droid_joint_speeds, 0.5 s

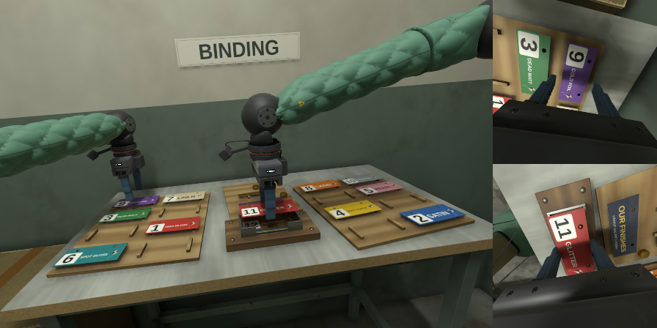R joints 120 34 -114 119 -72 73 2, 636 -58 71, 0 0 -100, 97 -26 0, 55. L joints 97 35 -94 73 95 -91 -69, 960 246 54, 0 0 -100, 96 -30 0, 69. Torso joints 452. Camera 201 147 331, 89 -33 -30, -37 -93 -7

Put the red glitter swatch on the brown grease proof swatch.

[-0.04, -0.01, -0.05, 0.01, -0.06, -0.06, 0.02, 0.52, 0.00, 0.00, 0.00, 0.00, 0.00, 0.00, 0.00, 0.37, 0.004]
